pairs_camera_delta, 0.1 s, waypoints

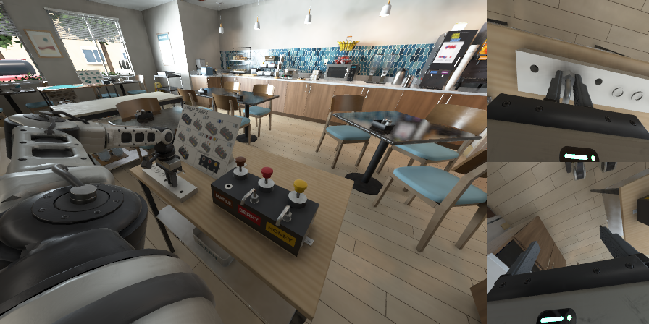R 374 82 -63, 0 84 54, -67 -40 63, 110. L -297 86 680, -3 86 50, -79 -33 52, 21. Base. Head 48 32. Camera 480, 0 -84 -54

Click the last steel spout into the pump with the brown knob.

R: position x=+0 y=+0 z=+0 | L: position x=+10 y=-34 z=-21 rotation rx=+0.0 ry=+6.2 rz=+4.0 grip=-21 | base forward=+0 left=+0 turn_left=+0.0 | head pan=-0.1 tilt=+0.0
